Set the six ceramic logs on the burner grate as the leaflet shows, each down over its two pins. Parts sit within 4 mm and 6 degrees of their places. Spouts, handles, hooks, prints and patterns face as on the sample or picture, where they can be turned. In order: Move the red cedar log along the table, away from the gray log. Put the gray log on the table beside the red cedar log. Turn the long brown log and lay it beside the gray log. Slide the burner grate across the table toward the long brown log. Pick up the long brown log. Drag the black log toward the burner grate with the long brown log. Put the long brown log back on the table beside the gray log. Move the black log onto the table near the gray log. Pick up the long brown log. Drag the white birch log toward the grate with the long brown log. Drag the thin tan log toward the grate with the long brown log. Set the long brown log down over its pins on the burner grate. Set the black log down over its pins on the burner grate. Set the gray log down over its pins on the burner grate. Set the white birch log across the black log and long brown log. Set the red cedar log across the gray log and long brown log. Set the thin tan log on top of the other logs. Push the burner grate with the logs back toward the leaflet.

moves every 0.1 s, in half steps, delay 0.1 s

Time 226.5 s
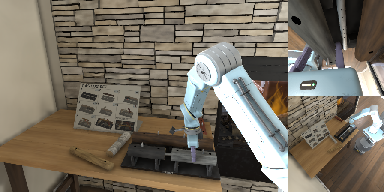C519 R553636440511599498519499598069e550528383

R479452509501468503500
R473472510499464502500
R472484512500462504500
R474492513500462504500
R473496510501464503500
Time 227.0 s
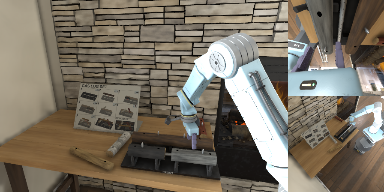C519 R547624442508600501490499599064e556523378

R472498509499462502500
R473498510498462503500
R473500510498462503500
R472502509498462503500
R473500507498464503500
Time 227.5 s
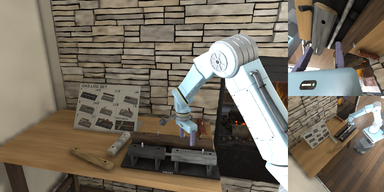C519 R540623445505600503455500589064e557523381

R474500508498464503500
R473500510498462503500
R473502510498462503500
R473500510498462503500
R474500508496464502500
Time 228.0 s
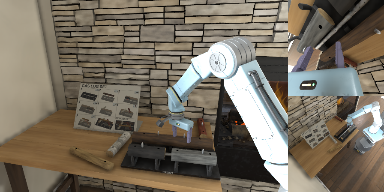C519 R533623447501600502426499568064e558525385

R474500508496464502500
R472500509499462502500
R474500508497462501500
R474500508496464502500
R474500508496464502500
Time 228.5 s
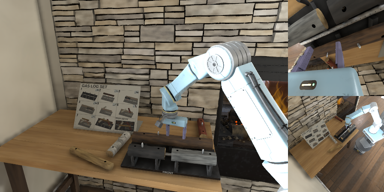C519 R525623449499600499407500537064e557528390

R474500508497462501500
R473500510497462501500
R473500510497462501500
R474502508496464500500
R474500508496464500500
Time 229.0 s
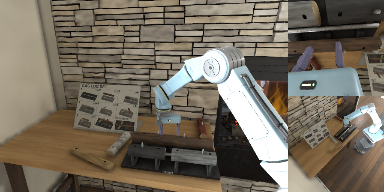C519 R518623452499600496400499502064e556532395

R474500508497464501500
R474500508497462501500
R476500509497462498500
R476500509497462498500
R474500508498464499500
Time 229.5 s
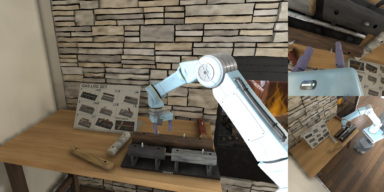C519 R511623455503600492406500466064e553537400

R474500508498462499500
R474502508497464498500
R474502508497464498500
R476500509497462498500
R475500511497462498500
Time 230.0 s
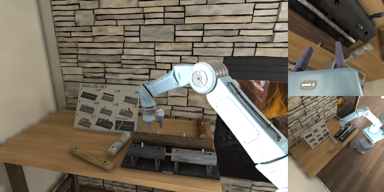C519 R504623457507599491424500435064e550543404

R475502511499464497500
R474500508499464497500
R474498508499462497500
R475500511499462497500
R475502511498464496500
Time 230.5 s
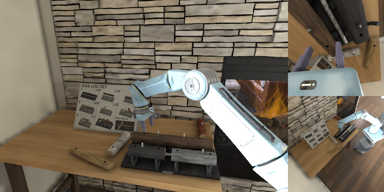C519 R497623460513599493452501412064e544550406

R475500511498462496500
R475500511499464497500
R476500509499464497500
R475502511499462497500
R475502511499462497500
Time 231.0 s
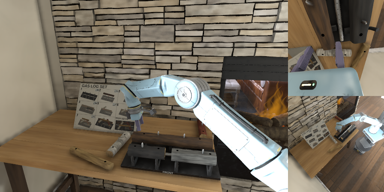C519 R490623463518598497486500401064e538559408

R475500511500462496500
R475500511502464497500
R473502510501464498500
R475500511501462498500
R474502513502462497500
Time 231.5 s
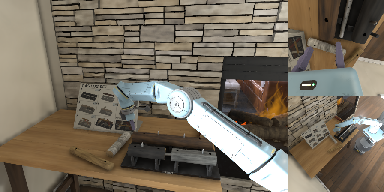C519 R483623466521598505522500402064e532567408

R472504512502462497500
R475508511502462497500
R477510512502462497500
R477512512502464497500
R476514509502464497500
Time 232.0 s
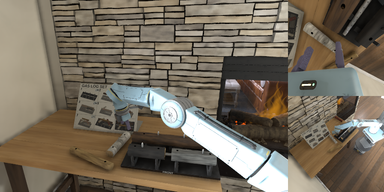C519 R476624469521597514556500417064e527577408

R479516509503464499500
R481520510503462499500
R483524509504462498500
R483530506504464498500
R485536505503466499500
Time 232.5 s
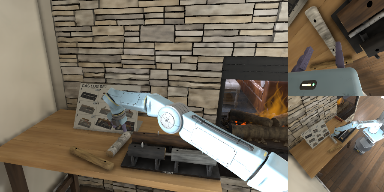C519 R471630472517596524581500442064e525580407

R487544506503468499500
R493540505503480499500
R497530501500490500500
R500516500
hold
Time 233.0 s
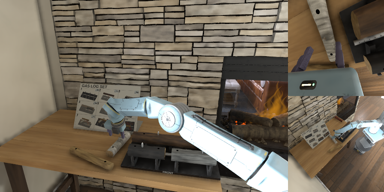C519 R468640473512595529593500462064e526581408

hold
R500500500
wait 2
R501510503
R503520506
R505532512
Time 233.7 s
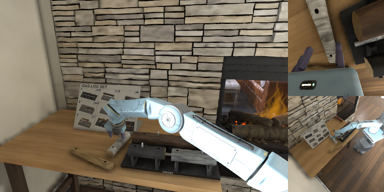C519 R468642473512595529593500463064e526581408

R504540516
R501546519
R500542516502500501500
R498532511
R499524509500500500460
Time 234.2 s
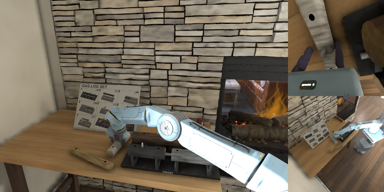C519 R469653477511595529593500463064e525590411

R496514507500500500460
R494504503500500500460
R495498501500500500460
R498500499500500500460
R500500500500500500490
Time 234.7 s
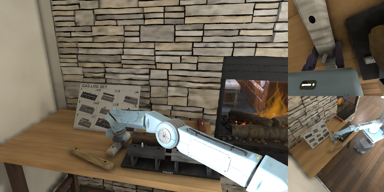C519 R468655478512595529593500462043e523598411

R500500500500500500490
R500500500500500500490
hold
hold
R500488500
R500472500
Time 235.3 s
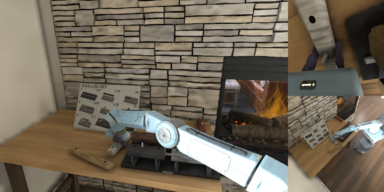C519 R468655478512595529593500462043e523598411

R503442499
R506420497
R518404489500504500500
R532406481500510500500
R544418475500512500500e545382494
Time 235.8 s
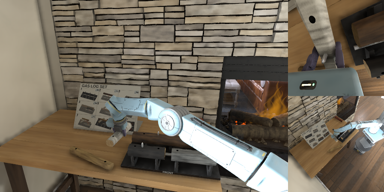C519 R471636477512595529592500460043e526585410

R553430468500512500500
R560440463500512500500
R569452456500514500500
R579458455500514500500
R585460452500514500500
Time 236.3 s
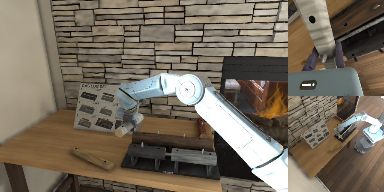C519 R487620467516595527586500449043e540553405

R584468449498514499500
R578484452498514499500
R566504462500512500500
R544530475500510500500
R524544486
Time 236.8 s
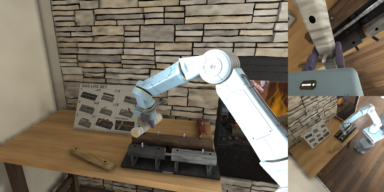C519 R508616455519595525580501439043e555533396

R507542495500504500500
R502526497
hold
R500502500
hold
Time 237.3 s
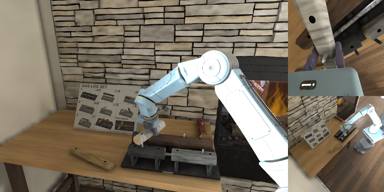C519 R510624454519595525578500437043e554534397

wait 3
R500502500
R502504501499500502500
R502504501
R502504501
R500508500
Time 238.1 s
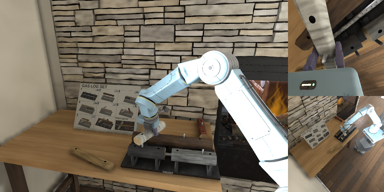C519 R510625454519595524578501437043e555534397

R500510500
R500510500
R498508499
R500508500
R500508500
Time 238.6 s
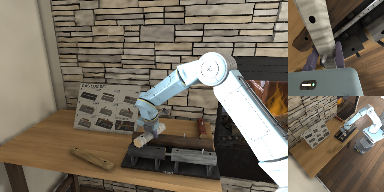C519 R510628454519595524578501437043e554535398

R500508500
R500510500
R500510500
R500510500
R500510500
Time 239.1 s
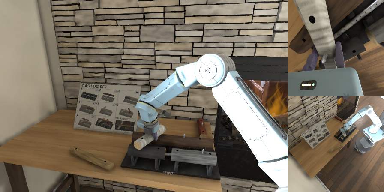C519 R510631454519595524578501437043e553536399

R500508500
hold
R501502498498500499514
hold
hold
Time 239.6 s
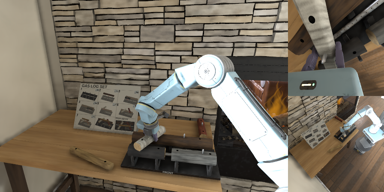C519 R510632454519595524578500437047e552537399

hold
R503500499
R505500496
R505498496
R504500498
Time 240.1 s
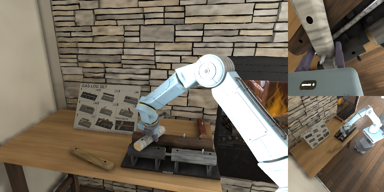C519 R511632453519595524578500437057e553537399

hold
R500500500
hold
R500494500
R500482500
R502462501500502500500
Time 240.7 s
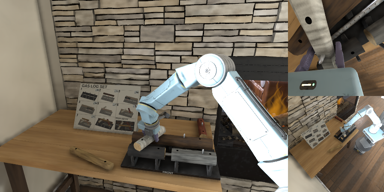C519 R511632453519595524578500437057e553536399

R504436505499506502500
R512430511499514502507
R527458525497526501500
R537488535496536502500
R538504538498538503500
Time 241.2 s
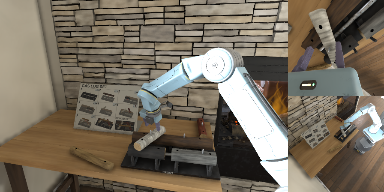C519 R514618456521596521570500429064e557532397

R534506533498538503500
R532508532498538503500
R535508532498538503500
R533506531498538503500
R532506532498538503500
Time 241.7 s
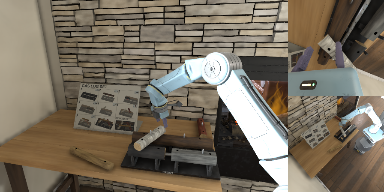C519 R524620465523597510540500408064e559536403

R532508532500536504500e516518528
R532508532500536504500
R532506532500538504500
R530508531500538504500
R532506532500536504500
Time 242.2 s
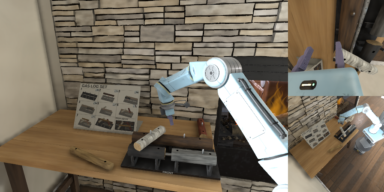C519 R533622474521598501504500400064e563541410

R532508532500538504500
R532508532501538505500
R532506532501538505500
R534506533502538504500
R530508531502536504500
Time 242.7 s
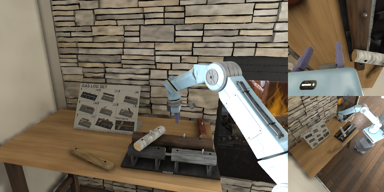C519 R542623483515599495468500405064e567546416

R532508532502536504500
R531506534502536504500
R531506534502538504500
R533508535502538504500
R531506534502538504500
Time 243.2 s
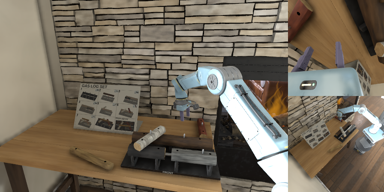C519 R551625492509599493437500422064e571552422

R532506532503538502500
R531506534503538502500
R533508535503538502500
R533508535503536502500
R531508534503536502500
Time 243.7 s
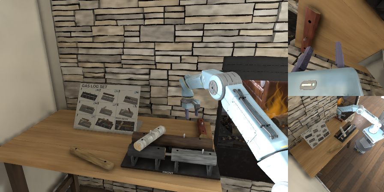C519 R560627502504600493413500450064e575558427

R531506534503538502500
R534506533504538500500
R534508533504538500500
R531508534506538501500
R533512535504538500500
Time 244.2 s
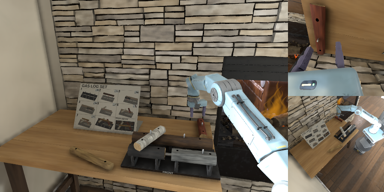C519 R569629511501600496401500484064e579567433

R529520533504534500500
R529540530504532500500
R524548523503528499500
R513542514502516501500
R504528505
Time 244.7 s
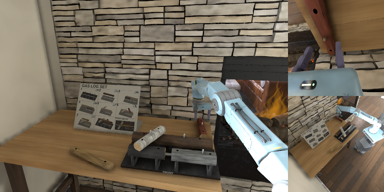C519 R577637519500600500401500516064e583580438

R502512501
R500504500
hold
hold
hold
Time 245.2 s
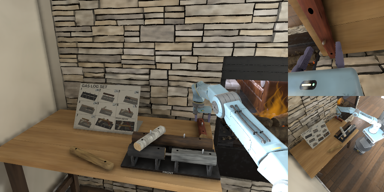C519 R577641520500600501402499518064e584582439

R500508500
R501518498
R502534497
R504542498
R505546499
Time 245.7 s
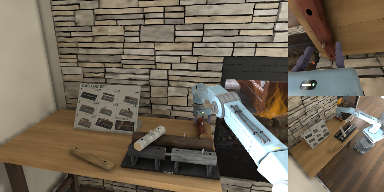C519 R578645520500600501402499518064e584582439

R508542498
R505534499
R505524499501500498460
R505510499501500498460
R505500499500500500460
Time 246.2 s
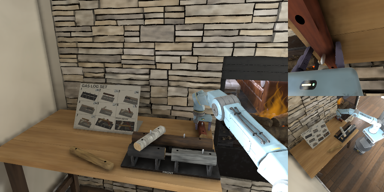C519 R579655519500600501402500518064e584585439

R504500500500500500460
R502500501500500500460
R500500500500500500490
R500500500500500500490
R500500500500500500490
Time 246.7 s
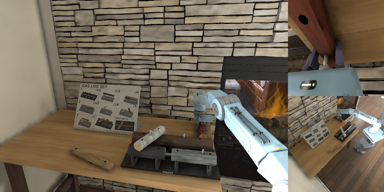C519 R580655519500600501402500518043e584585439

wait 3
R500490500
R500474500
R499446497
R496424491
R490410478500496500500
